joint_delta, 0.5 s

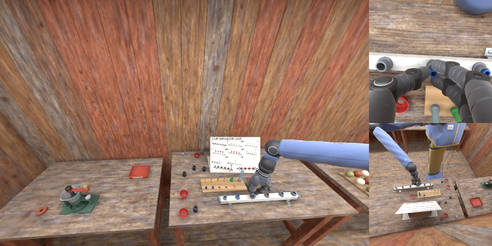R joints 95 82 -122 116 -66 -9 41, 496 -579 97, -3 2 -100, 18 98 2, 1, tips 0 -13 177, 15 11 178, -15 11 178. Torso joints 893. Base. Camera 142 -32 885, 85 -20 -50, -23 -97 -1

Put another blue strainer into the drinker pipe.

R497500500500504498499499t500501500i500499500m500499500 B500500500
